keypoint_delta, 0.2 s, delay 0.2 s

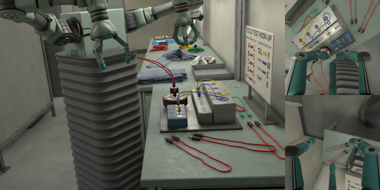R -126 196 1033, 15 97 -21, 42 13 90, 100, tips 0 -58 147, 50 29 147, -50 29 146. L 187 201 1361, 11 99 -3, -17 -1 -99, 22, tips 0 19 132, 16 -10 133, -17 -9 132. Base. Camera 561, -2 29 96, 100 8 0

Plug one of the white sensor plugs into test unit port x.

R500500500499499497503500505t500500500i500500500m500500500 L554467572531492483499502482t500500500i500500500m500500500 B500500500
